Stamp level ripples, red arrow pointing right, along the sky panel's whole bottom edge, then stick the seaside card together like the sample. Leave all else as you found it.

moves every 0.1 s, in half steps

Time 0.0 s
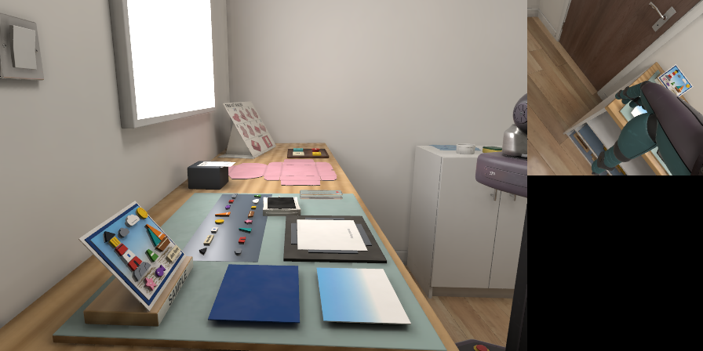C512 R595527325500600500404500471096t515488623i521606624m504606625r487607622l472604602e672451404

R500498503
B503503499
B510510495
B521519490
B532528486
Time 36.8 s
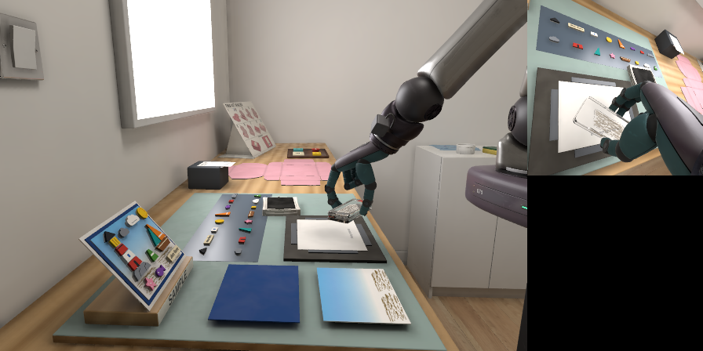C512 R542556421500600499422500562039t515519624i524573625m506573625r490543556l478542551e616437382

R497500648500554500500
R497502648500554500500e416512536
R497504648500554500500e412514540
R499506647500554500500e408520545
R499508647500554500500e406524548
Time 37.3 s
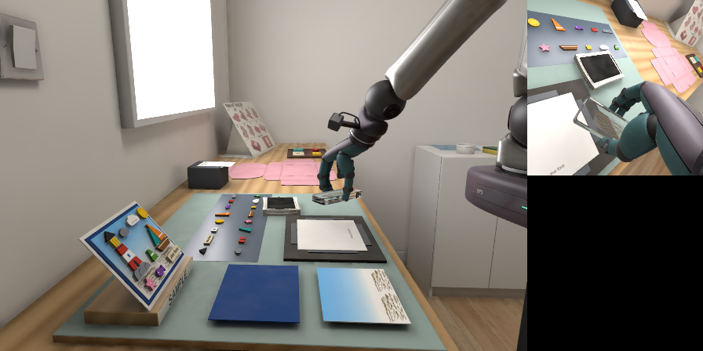C512 R541557452500600499452501588039t515519624i524573625m506573625r490543556l478542551e600440389

R499510647502554501500e404530554
R497514648503554500500e403534561
R497516648502554501500e405540568
R499520647500554500500
R499524640500552500500
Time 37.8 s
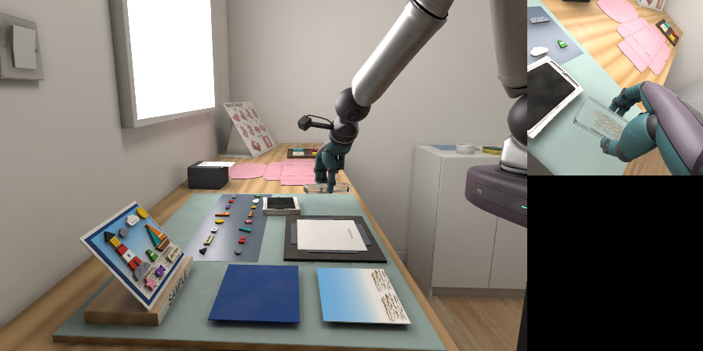C512 R540559480500600500486500599039t515519624i524573625m506573625r490543556l478542551e582446401

R501530618500544500500
R501536592500534500500
R501536557
R502534530
R501526511502504501500
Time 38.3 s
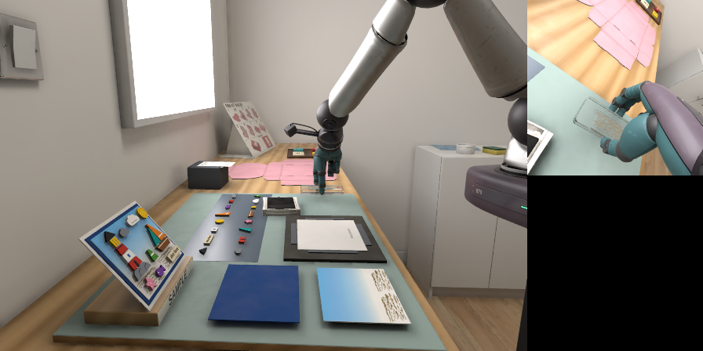C512 R540566497500600499508501600039t515519624i524573625m506573625r490543556l478542551e570455411

R502520501t501516497i499493499m500493498
R502512501t500505500i500497500m500497500
Rt500499500i500501500m500501500
Rt500497500i500503500m500503500
Rt500496500i500505500m500505500
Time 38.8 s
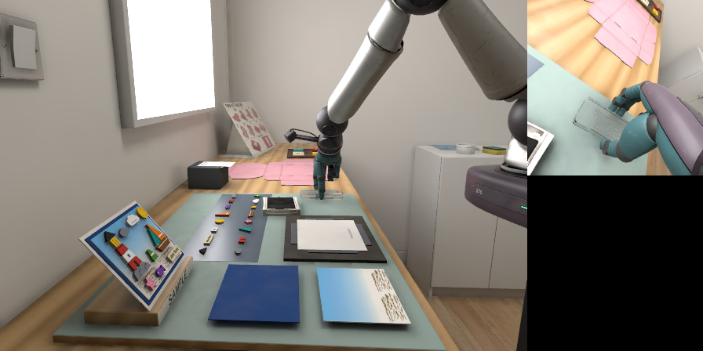C512 R540569497500600500509500600043t515517624i524574625m507575625r490543556l478542551e568457411

Rt500494500i500507500m500508500r500498504l500499503
Rt500496500m500505500r500499504
Rr500498507l501498506
R501498498l500499503
R501488498r500500504
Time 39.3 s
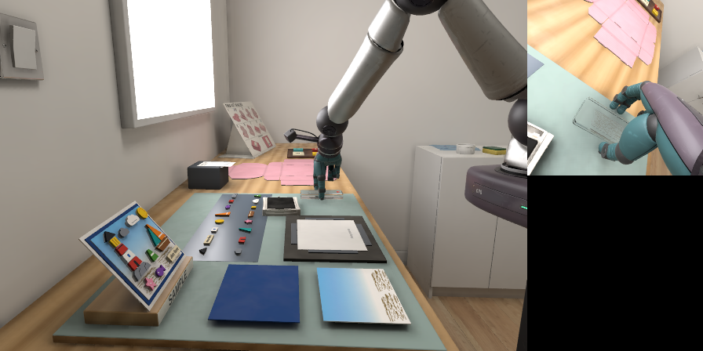C512 R540569497500600500509500600054t515512624i524581625m507581625r490541563l479539556e568457411

R503474500r500500502l500500502
R502456501r500500502
R502446501t500501500
R500456500r500500501l500500502
R503472500
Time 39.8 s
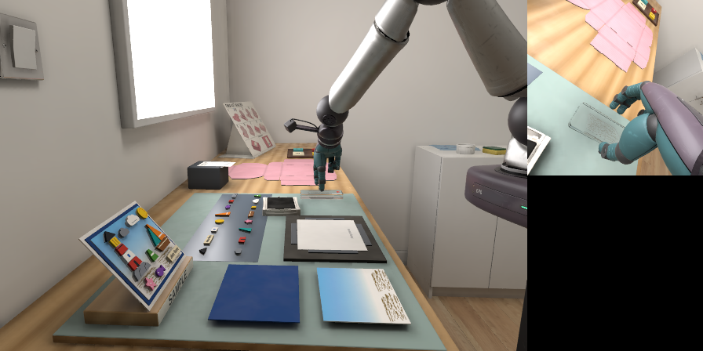C512 R540563497499600500509500600054t515512624i524581625m507581625r490541565l478539558e572453410

Rl501500501
hold
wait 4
R501500498
hold
hold
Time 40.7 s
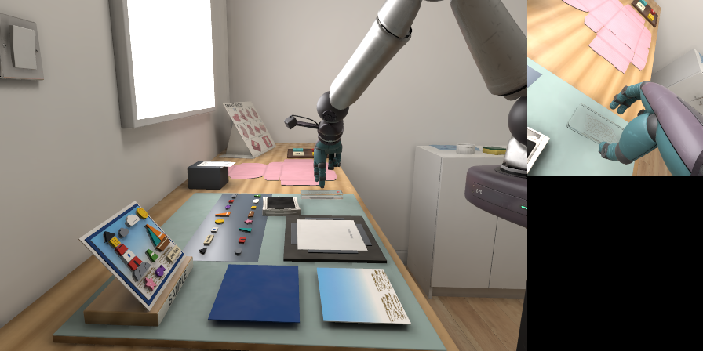C512 R540560497500600500509500600054t515512624i524581625m507581625r490541566l479539559e573452410

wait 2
Rt500499500i499501500
Rt500494501i498507501m499489495
Rt500485501i495516501m498473481
Rt500480499i494520499m499467462
Rt501482498i494516497m501475460
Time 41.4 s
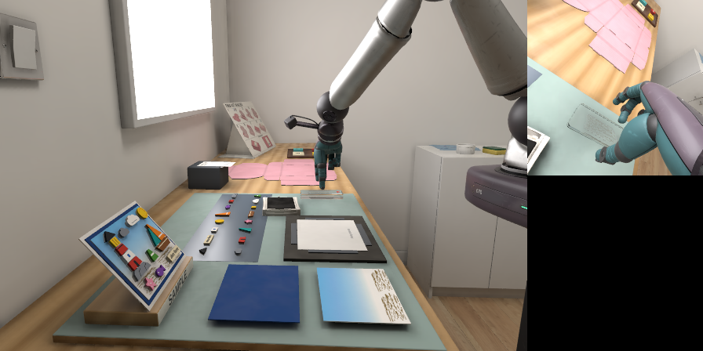C512 R540561497500600500509500600062t515499625i519597626m505554605r490541566l479539559e572452410

Rm501489472
Ri498504499
Rm500499494
Rm500500496
R499498502500496500500t499511501i499488502
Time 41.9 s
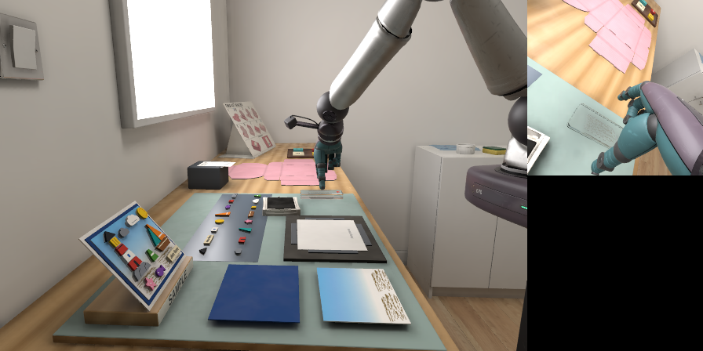C512 R540561497500600500509500600072t515488623i516606624m506543576r490541566l479539559e573452410

R488494503500484500500t499516500i499483499
R472490506500470500500t500514499i500484497
R461490507500458500500t500510494i500487488
R454492510500452500500t501512486i501488484
R451496510502448501500t501511484i501490487
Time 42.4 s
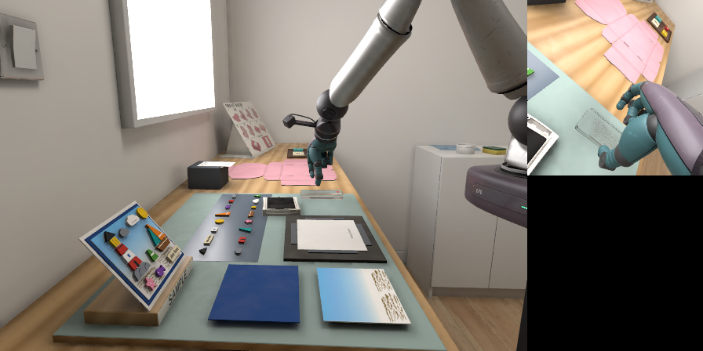C512 R535559498500600500490500600038t515509618i515580614m506544574r490541566l479539559e575449414

R450498509502446501500t501511488i501491494
R451500510502446501500t501511495i501491499
R453502508502446501500t501511499
R453504508502448501500t501509500i501495500
R453504508502448501500t500499500i500499500
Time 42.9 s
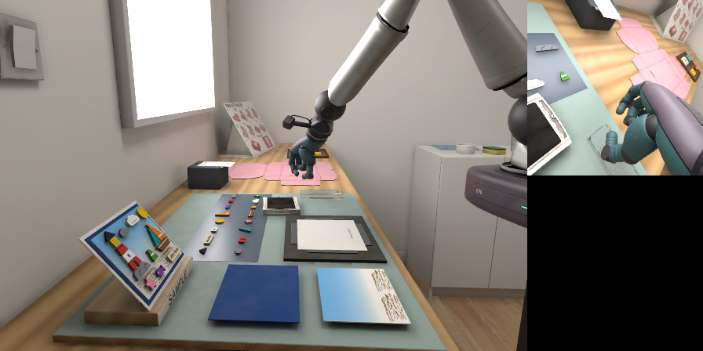C512 R525560500500600501456499590015t517526607i517568608m506543574r490541566l479539559e578446427

R453504508502448501500t500498499i501496498m500500498r500500499l500500499
R451504510500446503500t500500499i500497500m501500500r500500501l500500501
R450504509500446503500t500503500l500500501
R451504510500448503500t500504500m500500501
R451506507500448503500t500503499i501496499m499500499r500500499l500500499
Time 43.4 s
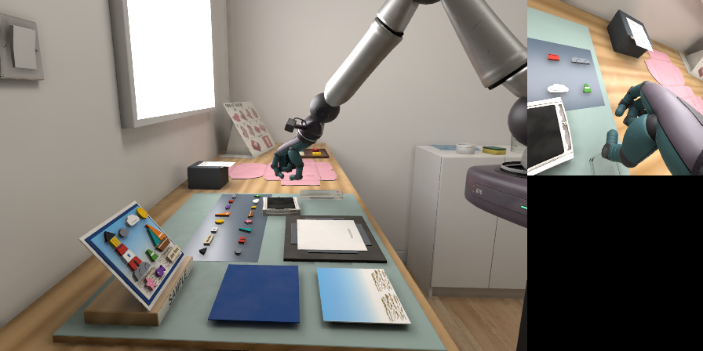C512 R515561502500600501427499569012t517527607i517565608m507543574r490541566l479539560e585446446

R453506508500448503500t500501500i500500499m499500500r500499500l500499500
R453508508500446503500t500501500i500501500
R451508510500446503500
R450510509500446503500
R450510509499448504500l500501500
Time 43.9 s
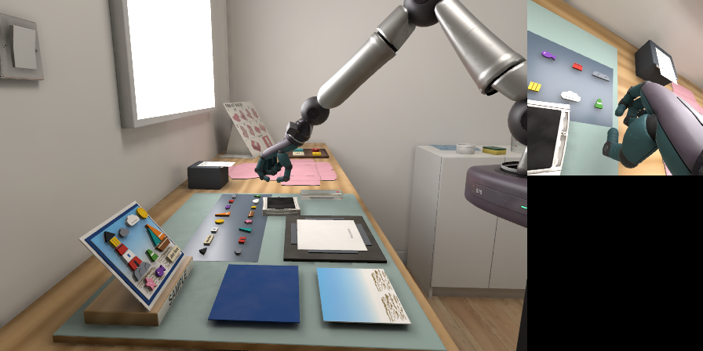C512 R506564503499600501408498539010t517529606i518565608m506543574r490540566l479538560e594453471

R451516507499450504500
R458518508499454504500
R472514506499468502500
R485508503
hold
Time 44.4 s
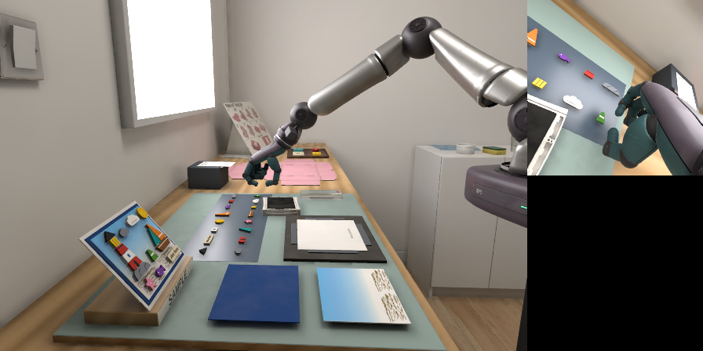C512 R498567505497600500401497513010t517529606i518565608m506543574r490540566l478539560e600469488

hold
hold
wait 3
R504496495
hold
hold
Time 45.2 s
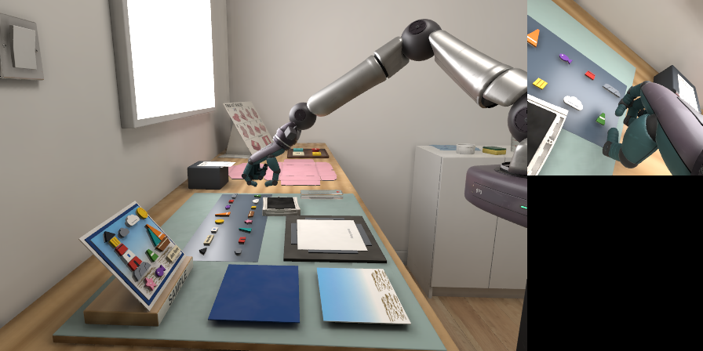C512 R498567505497600500401497513010t517529606i518565608m506543574r490540566l478539560e600469488

hold
R500500497
R490514490
R482528481
R481534480502502501500
R487532484
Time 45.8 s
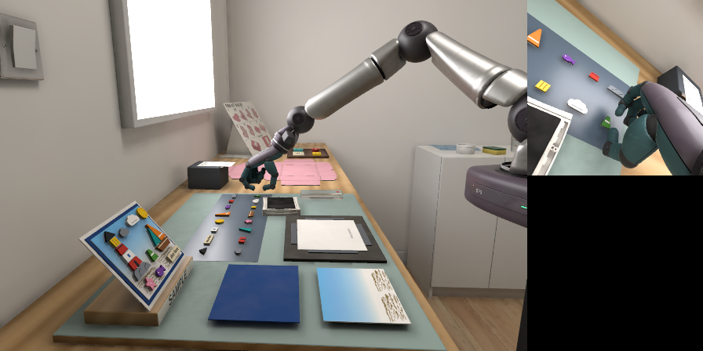C512 R496570503497600500401497513010t517529606i518565608m506543574r490540566l478539560e597470487

R495524491
R501516496
R501508498
hold
hold
